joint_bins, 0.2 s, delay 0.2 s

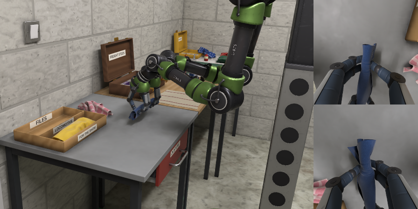R joints -26 2 103 -19 -68 -151, 513 -48 864, 3 0 -100, -100 2 -3, 12, tips 0 -17 146, 12 12 148, -12 10 148. L joints -21 0 107 -15 -67 -159, 513 85 874, 4 0 -100, 100 -1 4, 8, tips 0 14 145, 12 -11 147, -12 -13 146. Torso joints 663. Base. Camera -51 1347 1381, 33 -88 -33, -93 -37 5

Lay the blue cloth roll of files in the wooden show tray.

128 128 128 128 128 128 0 128 128 128 128 128 128 128 128 128 128 129 127 128 128 128 0 128 128 128 128 128 128 128 128 128 128 129 130 128
